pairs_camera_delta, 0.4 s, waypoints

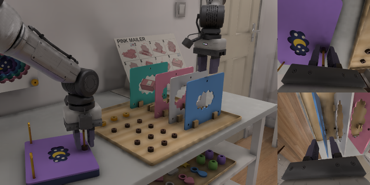R 237 -82 940, 0 95 30, -67 -22 70, 34. L -152 137 763, 0 96 29, 92 -11 36, 25. Base. Camera 400, 0 -96 -29

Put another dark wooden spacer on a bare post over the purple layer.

R: position x=+0 y=+0 z=+0 | L: position x=+7 y=-66 z=-6 grip=+7 | base forward=+0 left=+0 turn_left=+0.0
